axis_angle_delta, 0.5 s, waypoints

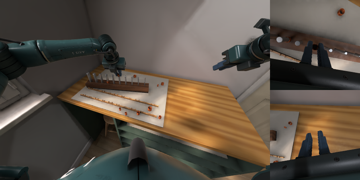R 473 -349 232, 64 0 -76, 0 -100 0, 15. L 590 116 119, 41 -5 -91, -10 -100 1, 14. Base. Head 1 42. Camera 113 2 418, 74 2 -67, 3 -100 0

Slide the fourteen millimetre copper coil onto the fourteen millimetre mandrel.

right position: 0.0 0.0 0.0
left position: 0.0 0.1 -0.9; rotation: 0.47 0.88 0.02 0.2; gripper: 0.0
base: 0.0 0.0 0.0
